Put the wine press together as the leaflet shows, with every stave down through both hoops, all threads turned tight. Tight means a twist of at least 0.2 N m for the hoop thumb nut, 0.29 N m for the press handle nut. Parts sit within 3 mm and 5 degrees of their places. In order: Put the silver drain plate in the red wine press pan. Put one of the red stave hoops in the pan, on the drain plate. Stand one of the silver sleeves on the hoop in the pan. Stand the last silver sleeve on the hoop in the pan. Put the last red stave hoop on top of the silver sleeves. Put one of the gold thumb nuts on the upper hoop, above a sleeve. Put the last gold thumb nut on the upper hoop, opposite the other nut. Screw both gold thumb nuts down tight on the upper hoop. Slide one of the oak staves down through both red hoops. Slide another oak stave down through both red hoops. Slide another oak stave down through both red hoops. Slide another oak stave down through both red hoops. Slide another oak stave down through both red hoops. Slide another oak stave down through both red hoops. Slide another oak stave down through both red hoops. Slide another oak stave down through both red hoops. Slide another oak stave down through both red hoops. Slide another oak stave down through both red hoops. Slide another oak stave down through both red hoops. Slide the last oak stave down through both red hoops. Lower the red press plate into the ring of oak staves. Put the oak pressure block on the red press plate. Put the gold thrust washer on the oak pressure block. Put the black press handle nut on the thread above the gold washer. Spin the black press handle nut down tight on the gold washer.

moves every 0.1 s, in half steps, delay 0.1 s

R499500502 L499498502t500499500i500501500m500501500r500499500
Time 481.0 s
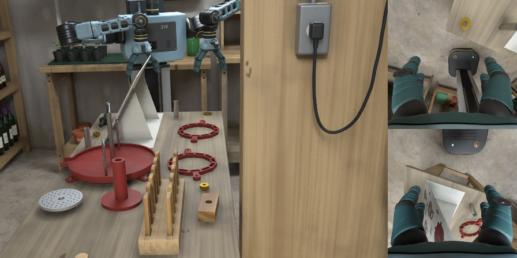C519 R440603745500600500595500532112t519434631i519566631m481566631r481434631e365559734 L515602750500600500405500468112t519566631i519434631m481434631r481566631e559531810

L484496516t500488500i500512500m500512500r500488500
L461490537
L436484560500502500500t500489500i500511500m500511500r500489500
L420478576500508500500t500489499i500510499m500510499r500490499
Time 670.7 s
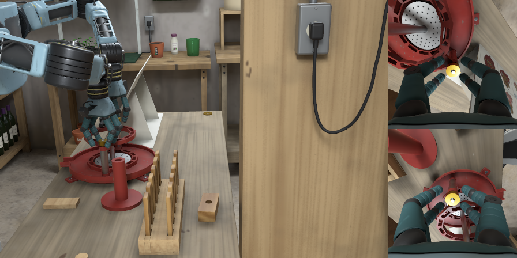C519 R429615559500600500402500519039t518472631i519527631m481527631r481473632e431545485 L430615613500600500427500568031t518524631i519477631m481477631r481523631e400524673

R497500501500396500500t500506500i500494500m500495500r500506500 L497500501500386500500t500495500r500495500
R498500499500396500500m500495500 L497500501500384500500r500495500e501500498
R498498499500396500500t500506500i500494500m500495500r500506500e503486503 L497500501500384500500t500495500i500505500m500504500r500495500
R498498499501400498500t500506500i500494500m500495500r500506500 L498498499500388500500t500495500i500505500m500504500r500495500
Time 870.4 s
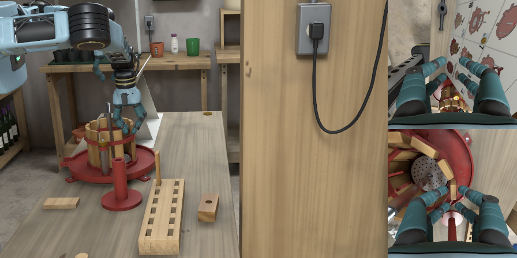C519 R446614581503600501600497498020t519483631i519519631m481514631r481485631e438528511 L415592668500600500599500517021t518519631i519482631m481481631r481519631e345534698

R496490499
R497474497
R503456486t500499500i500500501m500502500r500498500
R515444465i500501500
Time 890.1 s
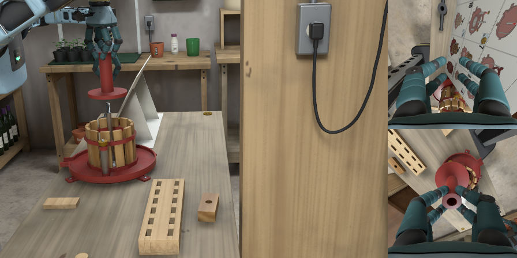C519 R432554576500600499418500557010t519487630i519513631m481512631r481485631e429503502 L415592668500600500599500517021t518519631i519482631m481481631r481519631e345534698

R481548561e515512560
R488536528503496499500e509512529
R493518508e504508512
Re502504501
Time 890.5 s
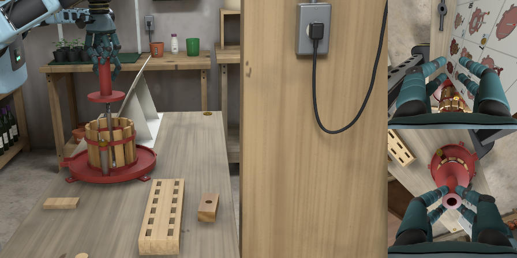C519 R429561587500600499415500552010t519487630i519513631m481512631r481485631e431504510 L415592668500600500599500517021t518519631i519482631m481481631r481519631e345534698

hold
hold
hold
hold
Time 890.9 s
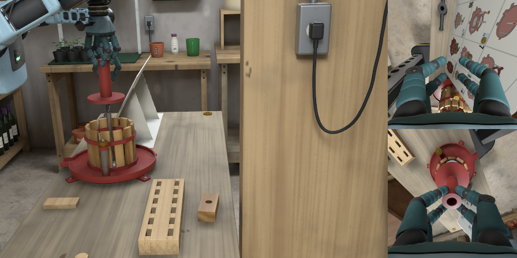C519 R429562587500600500415500552010t519487630i519513631m481512631r481485631e431505510 L415592668500600500599500517021t518519631i519482631m481481631r481519631e345534698

hold
hold
hold
R499516496503500499500
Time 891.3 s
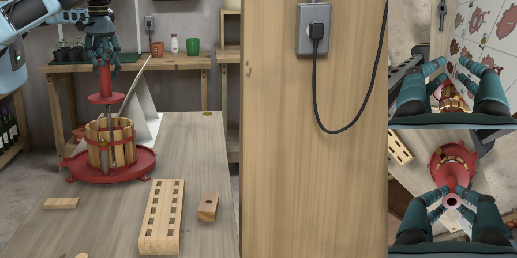C519 R429562587500600500415500552010t519487630i519513631m481512631r481485631e431505510 L415592668500600500599500517021t518519631i519482631m481481631r481519631e345534698

R499534496
R498540493503500499500
R499532496
R498524495e502506501
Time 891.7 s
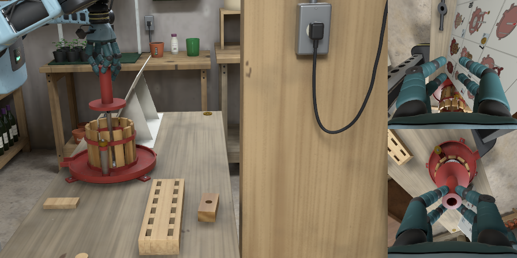C519 R429568586501600501415500552010t519487630i519513631m481512631r481485631e432508509 L415592668500600500599500517021t518519631i519482631m481481631r481519631e345534698

R497520497e501504503
Re501502503
hold
R499498497
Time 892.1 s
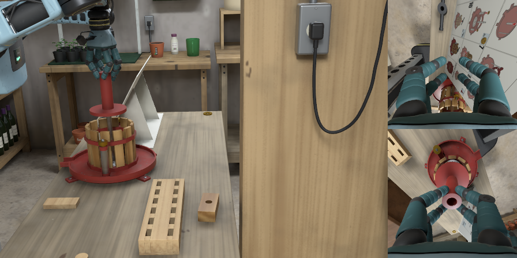C519 R429571586501600501415500552010t519487630i519513631m481512631r481485631e432508509 L415592668500600500599500517021t518519631i519482631m481481631r481519631e345534698

hold
hold
R498500499501500498500
R496506499
R496510499
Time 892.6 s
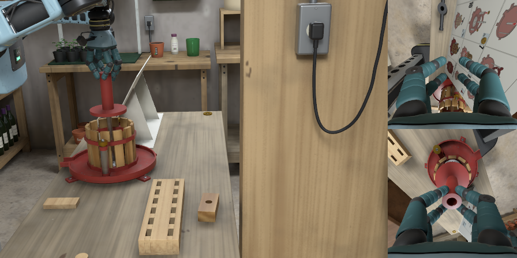C519 R429572587501600501415500552010t519487630i519513631m481512631r481485631e433508510 L415592668500600500599500517021t518519631i519482631m481481631r481519631e345534698

R497510497
R499506497
hold
hold
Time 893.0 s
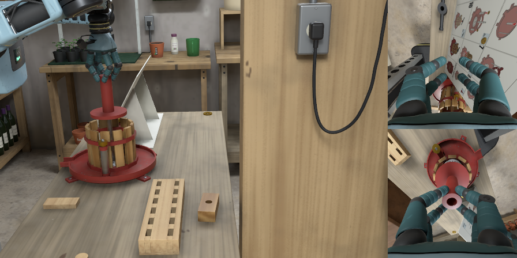C519 R429574587502600501415501552010t519487630i519513631m481512631r481485631e433509510 L415592668500600500599500517021t518519631i519482631m481481631r481519631e345534698

Rt499509497i501483492m501482492r501521490
hold
R497498497
R497518497
R497540497503500499500
R497560497e509524505
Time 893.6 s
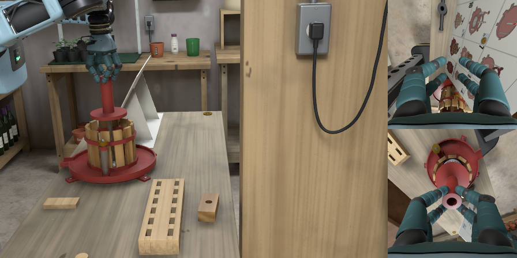C519 R429576587501600501415501552010t519487630i519513631m481512631r481485631e434511510 L415592668500600500599500517021t518519631i519482631m481481631r481519631e345534698

R497568497e507522509
R497574497
R499574497
R499574497
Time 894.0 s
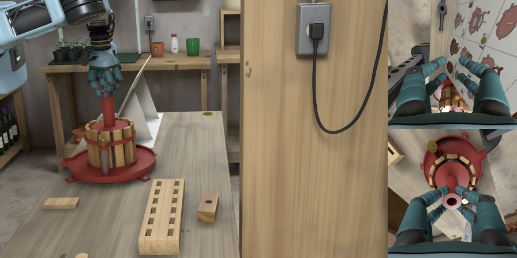C519 R429589587502600502415500552009t519487630i519513631m481512631r481485631e435516512 L415592668500600500599500517021t518519631i519482631m481481631r481519631e345534698

R499572497
R499572497
R496572499e507532517
R497564497e505528517
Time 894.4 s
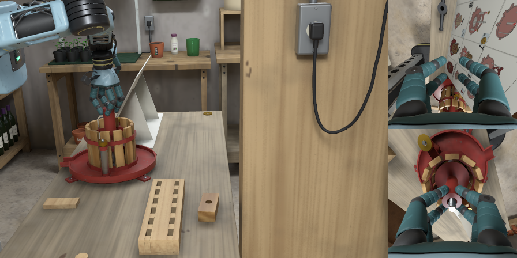C519 R429603587502600502415500552009t519487630i519513631m481512631r481485631e437523514 L415592668500600500599500517021t518519631i519482631m481481631r481519631e345534698

R499550497e503522516
R499528497
hold
hold
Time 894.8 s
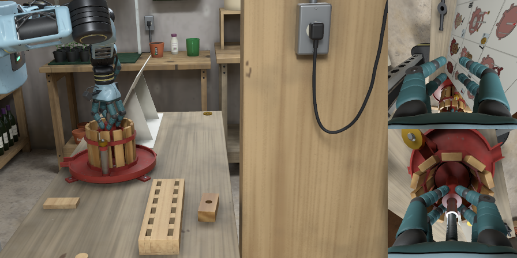C519 R429612587502600502415500552009t519487630i519513631m481512631r481485631e437525516 L415592668500600500599500517021t518519631i519482631m481481631r481519631e345534698

R497496497500500500500
hold
R499498497t499506497i501487494m501486494r501516493 L499494497t500506500i500493500m500494500r500506500
Rt500502499i500495498m500495498r500506498 L498474499t500509500i500490500m500491500r500509500
R499496497t500499500i500501500m500501500r500499500 L498450499
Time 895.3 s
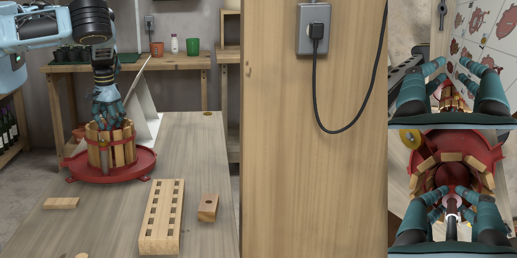C519 R429612587502600502415500552010t519487630i519513631m481513631r481485631e437526516 L415590668500600500599500517030t518524631i519477631m481477631r481523631e345534698

R497478497t500497500i500503500m500503500r500497500 L498426499i500495500
R497458497t500495500i500505500m500505500r500495500 L498410499
R497428497t499490500i500510499m500511499r500491499 L498400499
R499408497t499490501i500509500m500511500 L498400499
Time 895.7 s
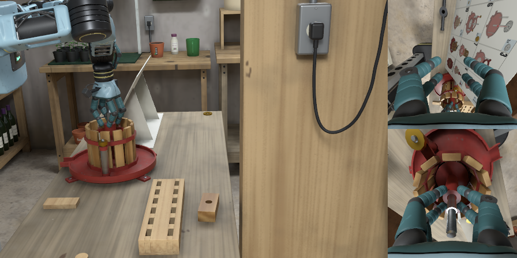C519 R429606587502600502415500552021t519481630i519518631m481518631r481480631e437523514 L415576669500600500599500517040t518528631i519472631m481472631r481528631e345532698

R500390500t500494501i500506500m500507500r500496500e488448481 L499410497
R500382500t500499500m500502500e484446484 L499426497
R494376498t500501500e483446483 L499454497
R486376493m500499500r500501500e481450481 L498478499
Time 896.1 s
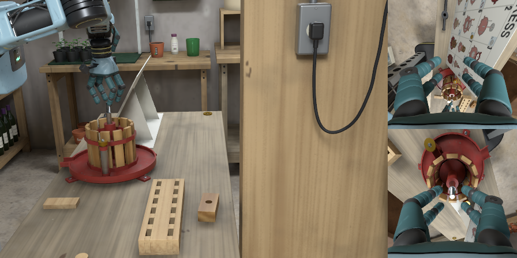C519 R429586587502600503415500552032t519476631i519524631m481525631r481475631e434513511 L415562669500600500599500517040t518528631i519472631m481472631r481528631e348529698

R465384479499496502500e480452474
R445400464499490502500e478456465
R423424447497476501500
R407446438497462501500
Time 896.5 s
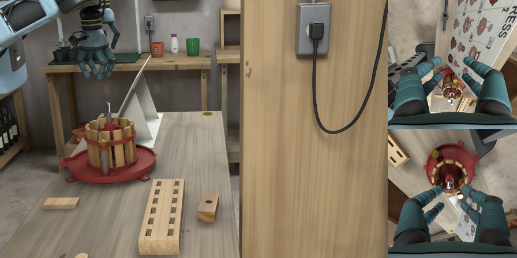C519 R421567582502600503412500547032t519476631i519524631m481524631r481476631e431505504 L415562669500600500599500517040t518528631i519472631m481472631r481528631e348529698

R403462427497450501500
R415468421497444501500 L499498497
R469470425497440501500e485512433
R531468435497436503500e488526432
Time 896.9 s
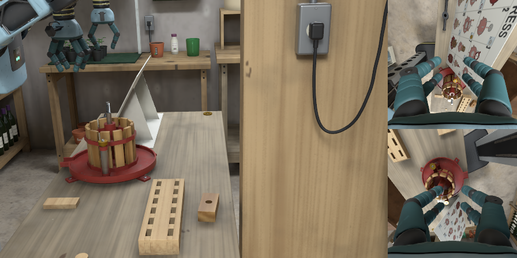C519 R407561569502600503401502516032t519476631i519524631m481524631r481476631e428505494 L415562669500600500599500517040t518528631i519472631m481472631r481528631e348529698

R584472453497432503500e496538446
R611482469497430501500e504542465
R617508480496430499500e510544482
R607538485496430499500e514548490
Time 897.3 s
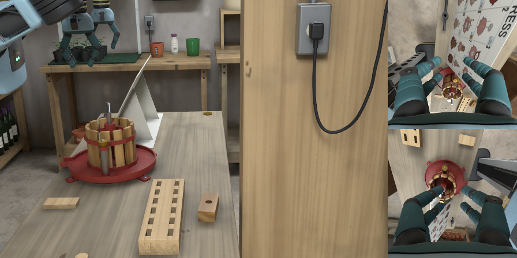C519 R424557563499600502403500475032t519476631i519524631m481524631r481476631e428512486 L416562669500600500599500517040t518528631i519472631m481472631r481528631e348529698

R579574487497432497500e515552493
R548602489499436497500e513556492
R520620490499440497500e512558491
R505624493499444497500e510556495
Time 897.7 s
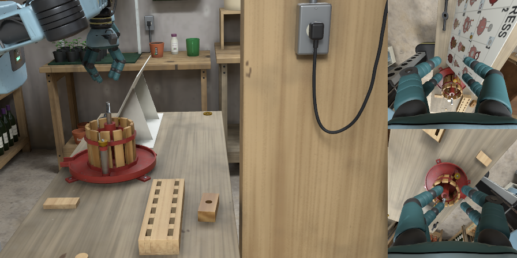C519 R435573561499600500421499439032t519476631i519524631m481524631r481476631e430521485 L415562669500600500599500517040t518528631i519472631m481472631r481528631e348529698

R498614495501452496500
R497596497501462498500
R497562497501476498500
R497530497
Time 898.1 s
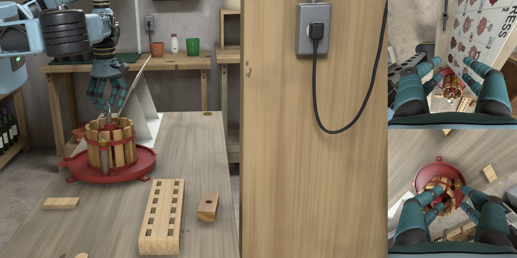C519 R436590561500600500438500421032t519476631i519524631m481524631r481476631e431529484 L415562669500600500599500517040t518528631i519472631m481472631r481528631e348529698

hold
hold
hold
B504501500
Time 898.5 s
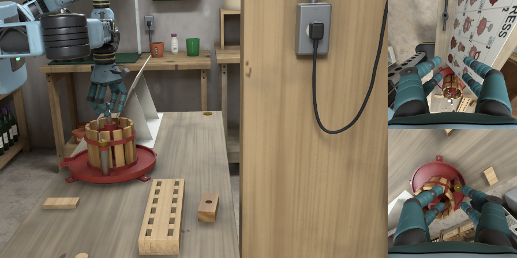C519 R435592561500600500440500420032t519476631i519524631m481524631r481476631e431530484 L415562669500600500599500517040t518528631i519472631m481472631r481528631e348529698

B514505499
B526509499
L508502503500500500500 B535512498
L509504505 B538513498
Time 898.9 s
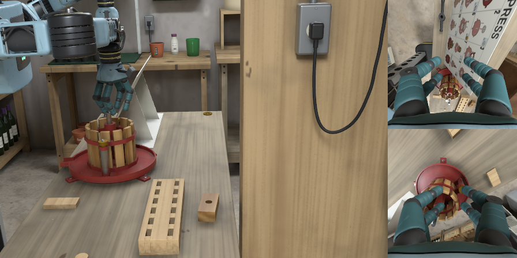C519 R444591565500600500439501421032t519476631i519524631m481524631r481476631e440530489 L424561673500600500599500516040t518528631i519472631m481472631r481528631e358529703

B532511499
B519506500
hold
hold
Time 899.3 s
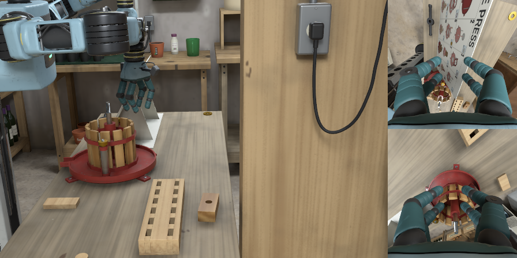C519 R454592570500600500439500421032t519476631i519524631m481524631r481476631e448530493 L434562679500600500599500516040t518528631i519472631m481472631r481528631e366529708

hold
hold
hold
hold
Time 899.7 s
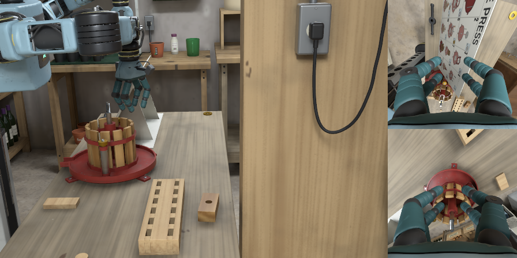C519 R452592569500600500439500421032t519476631i519524631m481524631r481476631e448530493 L433562678500600500599500516040t518528631i519472631m481472631r481528631e366529707

hold
hold
R516508472500510500500t500494500i500506500m500506500r500494500
R543520450500520500500t500487500i500513500m500513500r500487500
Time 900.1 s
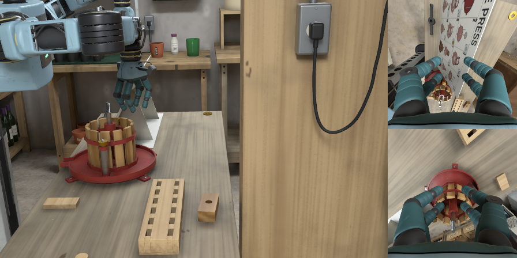C519 R453592569500600500438500421033t519475631i519525631m481525631r481475631e448530492 L433561678501600500599499516040t518528631i519472631m481472631r481528631e366529707

R566532426500530500500
R577534415500536500500
R579536409500540500500
R577534408501544498500
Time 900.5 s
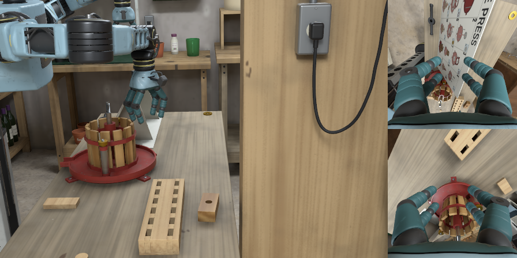C519 R466598555499600501423500436057t519464631i519536631m481536631r481464631e442533482 L433562678500600500599500516040t518528631i519472631m481472631r481528631e366529707

R574534411499546497500e472512465
R572534415499546497500e479508476
R571534419498546499500e485506482
R570536421498546499500
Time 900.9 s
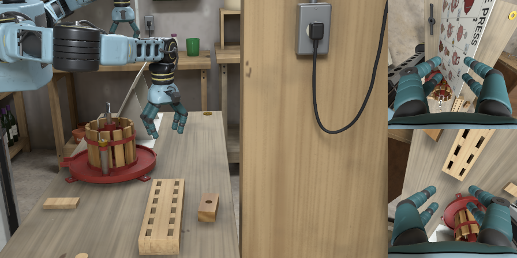C519 R479604539499600501408500460057t519463631i519537631m481537631r481463631e437535477 L433562678500600500599500516040t518528631i519472631m481472631r481528631e366529707

R570540423499546497500
R568548422499546497500
R568558422501544498500
R568568422501544498500
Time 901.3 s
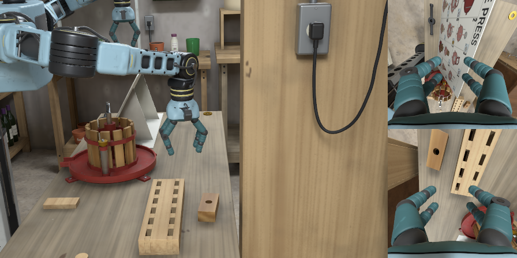C519 R492613526499600500401499487057t519463631i519537631m481537631r481463631e437538476 L433561678500600500599500516040t518528631i519472631m481472631r481528631e366529707

R566578426499542497500
R561584430499540497500
R546584446499532497500
R532574463499522497500e520530533 L498500499
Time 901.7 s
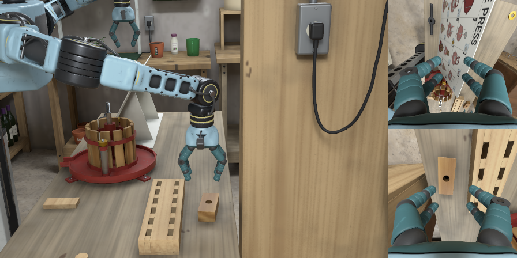C519 R503627513499600501401499511057t519463631i519537631m481537631r481463631e440545480 L433562677500600500599500516040t518528631i519472631m481472631r481528631e366529707

R517548483
R506522494
hold
hold
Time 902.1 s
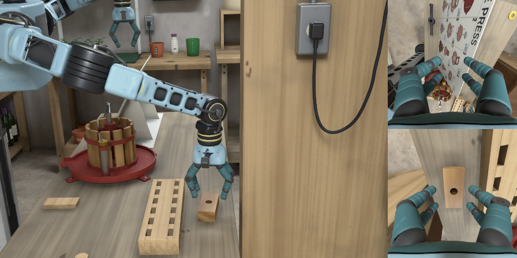C519 R506634511500600500401500516057t519463631i519537631m481537631r481463631e441547483 L433562677500600500599500516040t518528631i519472631m481472631r481528631e366529707

hold
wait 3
R499498502
hold
hold
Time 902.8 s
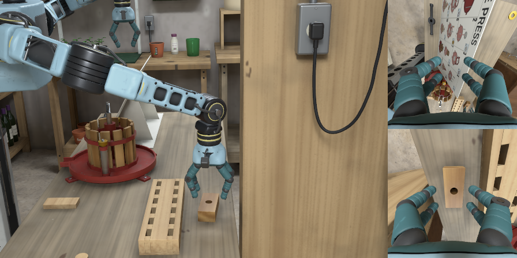C519 R506633511500600500401500516057t519463631i519537631m481537631r481463631e441547483 L433562677500600500599500516040t518528631i519472631m481472631r481528631e366529707

hold
R492520499
R489540496
R491552497500502500500
R494548498
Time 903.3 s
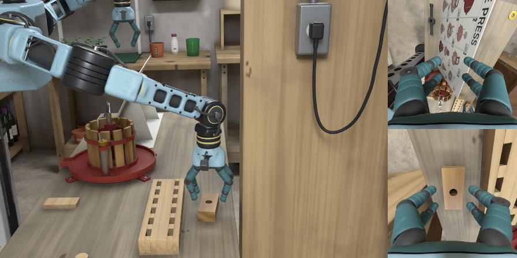C519 R505638511500600500401500516057t519463631i519537631m481537631r481463631e441550484 L433562677500600500599500516040t518528631i519472631m481472631r481528631e366529707

R498532499
hold
hold
Rt500505500i500495500m500495500r500505500
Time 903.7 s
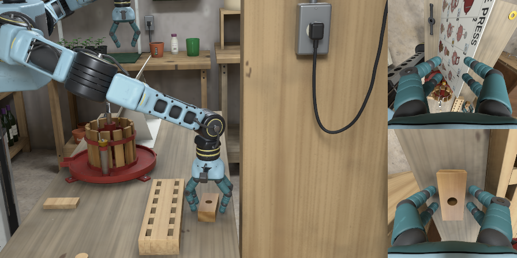C519 R505643511500600500401500516057t519463631i519537631m481537631r481463631e442552486 L433562677500600500599500516040t518528631i519472631m481472631r481528631e366529707

hold
R498500499t500505500i500495500m500495500r500505500
Rt500505500i500495500m500495500r500505500
Rt500505500i500495500m500495500r500505500
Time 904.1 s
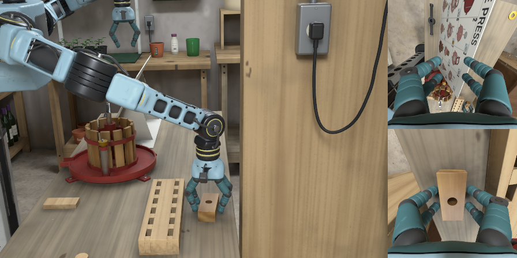C519 R505643511500600500401500516048t519468631i519533631m481532631r481467631e442552486 L433562677500600500599500516040t518528631i519472631m481472631r481528631e366529707

Rt500505500i500495500m500495500r500505500
Rt500505500i500495500m500495500r500505500
Rt500499500i500501500m500499500r500505500
Rt500505499i500492499m500492498r500508498
Rt500514496i500478494m500478493r500521494
Rt500523492i500466487m500465486r500532487
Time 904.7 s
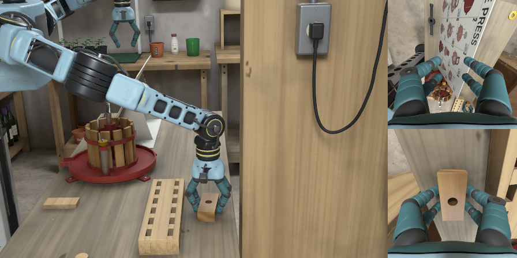C519 R505644511500600500401500516039t519473631i519528631m481528631r481473631e442552486 L433562677500600500599500516040t518528631i519472631m481472631r481528631e366529707

Rt500524492i500464485m500464485r500535485
Rt500523492
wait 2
R498480499
R495462502
R485440512501498498500
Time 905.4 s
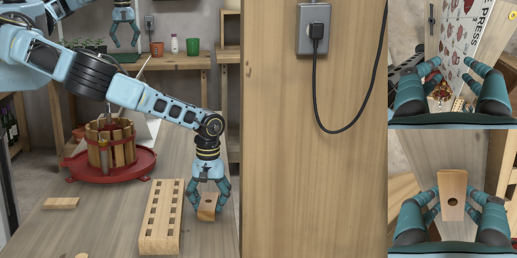C519 R505641511500600500401500517037t519474630i519527631m481527631r481474631e441550485 L433562677500600500599500516040t518528631i519472631m481472631r481528631e366529707

R472428524
R455422544500496500500e485458469
R438422561
R428428572499496502500
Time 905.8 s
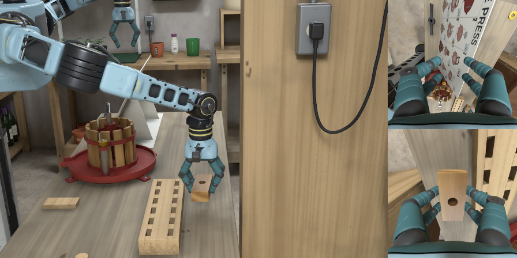C519 R498628517501600500401501515037t519474630i519527631m481527631r481474631e438543478 L433562677500600500599500516040t518528631i519472631m481472631r481528631e366529707

R421436578501496503500
R419440580501496503500
R418440581501496503500
R419440580499494502500
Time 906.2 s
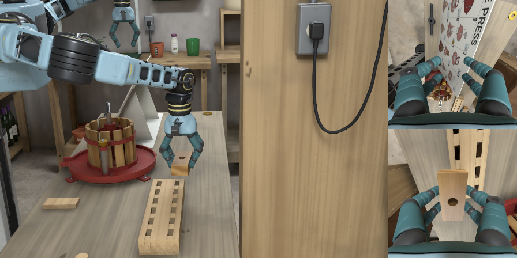C519 R484617532502600500401502513037t519474630i519527631m481527631r481474631e436540476 L433562677500600500599500516040t518528631i519472631m481472631r481528631e366529707

R418440581e514476514
R416440581501494503500
R416440581501494503500
R419440580501494503500
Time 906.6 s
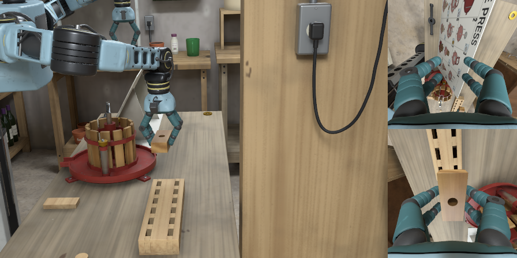C519 R470606546502600500400502509037t519474630i519527631m481527631r481474631e438536478 L433562678500600500599500516040t518528631i519472631m481472631r481528631e366529707

R419440580501494503500
R419440580
R418440581501494503500
R418440581
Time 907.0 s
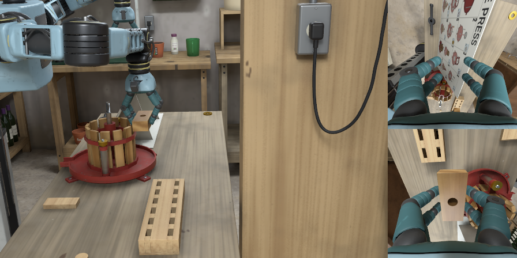C519 R457595560502600500400501506037t519474630i519527631m481527631r481474631e444532485 L433562678500600500599500516040t518528631i519472631m481472631r481528631e366529707

R418440581499494502500e539466577
R417440579
R417442579499496502500
R416450583501496503500
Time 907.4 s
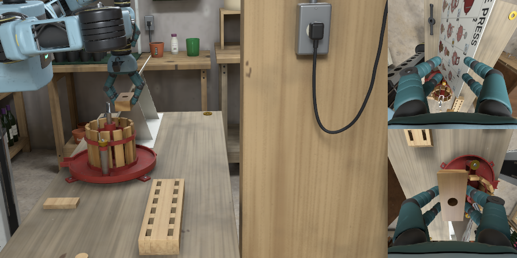C519 R443585575502600500400502504037t519474630i519527631m481527631r481474631e450526499 L433562678500600500599500516040t518528631i519472631m481472631r481528631e366529707

R418466581501496503500
R436500562501496503500
R457530538
R480534514
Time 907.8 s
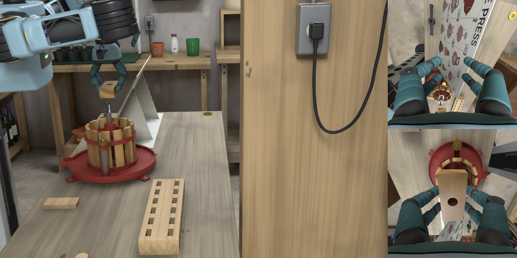C519 R431583587501600499400501502037t519474630i519527631m481527631r481474631e453525514 L433562678500600500599500516040t518528631i519472631m481472631r481528631e366529707

Re502504507
R496504499
R496500499
hold
